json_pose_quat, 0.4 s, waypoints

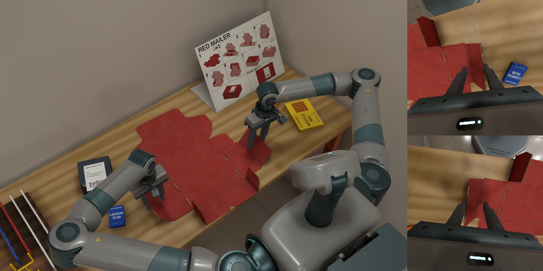R 538 -233 61, 0 9 -100, -1 100 9, 51. L 532 232 60, 0 -9 -100, -1 100 -9, 51. Base. Camera -232 549 1413, 52 -36 -77, -57 -82 0
{"right": {"position": [0.538, -0.233, 0.061], "rotation": [0.000, -0.007, 0.999, 0.046], "gripper": 0.051}, "left": {"position": [0.532, 0.232, 0.060], "rotation": [0.002, -0.007, 0.999, -0.044], "gripper": 0.051}, "base": [0.000, 0.000, 0.000]}

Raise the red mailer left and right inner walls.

{"right": {"position": [0.538, -0.184, 0.053], "rotation": [0.001, -0.006, 1.000, 0.030], "gripper": 0.050}, "left": {"position": [0.533, 0.182, 0.053], "rotation": [0.001, -0.006, 1.000, -0.030], "gripper": 0.050}}
